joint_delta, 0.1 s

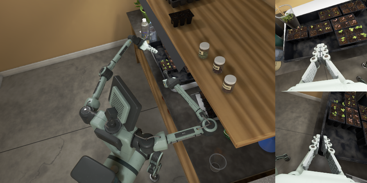R joints 91 51 -83 112 -102 53 21, 624 -63 114, 53 50 -69, 70 -71 1, 11. L joints 89 19 -54 37 -95 74 -36, 845 137 166, 45 -52 -73, -75 -66 0, 0. Torso joints 272. Camera -306 -531 1301, 49 40 -77, 50 -86 -12

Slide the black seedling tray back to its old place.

R498502502498507495495489 L491480493462487460507501
